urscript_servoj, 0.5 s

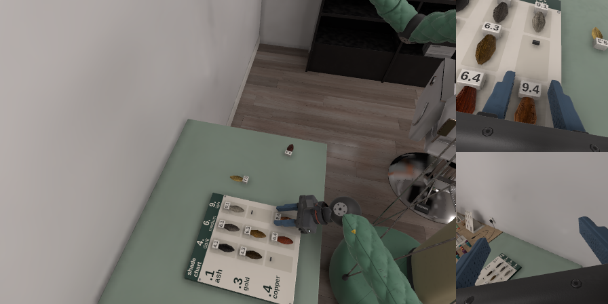R joints 24 53 6 112 -75 55 -22, 751 -421 578, 62 78 -9, 76 -63 -14, 110. L joints 6 44 -47 124 -18 -65 -112, 619 199 41, 83 2 -55, 3 -100 0, 42. Torso joints 820. Base. Camera 647 667 916, 19 -60 -78, -96 -29 -1
servoj([0.4181, 0.9212, 0.1032, 1.9633, -1.3122, 0.9547, -0.3848]) # right
rq_move(0) # right
servoj([0.1123, 0.7646, -0.8204, 2.1641, -0.3065, -1.1286, -1.9474]) # left
rq_move(158) # left
set_torso([0.820])
set_base([0.000, 0.000, 0.0000])

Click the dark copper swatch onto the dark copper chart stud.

servoj([0.4177, 0.9210, 0.1040, 1.9620, -1.3110, 0.9553, -0.3862]) # right
servoj([0.1588, 0.6970, -0.7905, 2.2151, -0.1537, -1.2749, -1.9414]) # left
rq_move(139) # left
set_base([0.000, 0.000, -0.0001])
